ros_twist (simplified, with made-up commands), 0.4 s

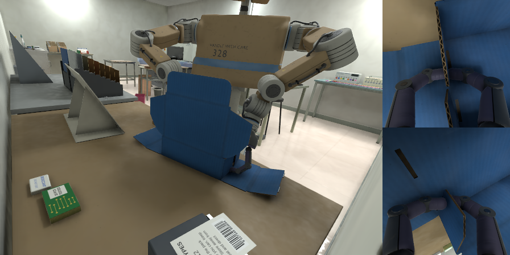R 466 -87 8, 44 25 -86, 41 80 44, 0, tips 0 -7 123, 0 6 134. L 497 119 4, 55 -16 -82, -32 -95 -3, 0, tips 0 9 129, 0 -6 130. Base. Camera 1021 177 352, -87 -33 -38, -39 92 8

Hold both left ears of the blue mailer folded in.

right_twist: {linear: {x: -0.006, y: 0.001, z: -0.001}, angular: {x: 0.00, y: 0.00, z: 0.18}}
right_gripper: {position: 0.000}
right_thumb: {thumb_x: 0.000, thumb_y: 0.000, thumb_z: 0.000}
right_index: {index_x: 0.000, index_y: 0.000, index_z: 0.000}
left_twist: {linear: {x: -0.045, y: 0.005, z: 0.001}, angular: {x: 0.00, y: -0.01, z: 0.19}}
left_gripper: {position: 0.000}
left_thumb: {thumb_x: 0.000, thumb_y: 0.000, thumb_z: 0.000}
left_index: {index_x: 0.000, index_y: 0.000, index_z: 0.000}
cmd_vel: {linear: {x: 0.000, y: 0.000}, angular: {z: 0.000}}
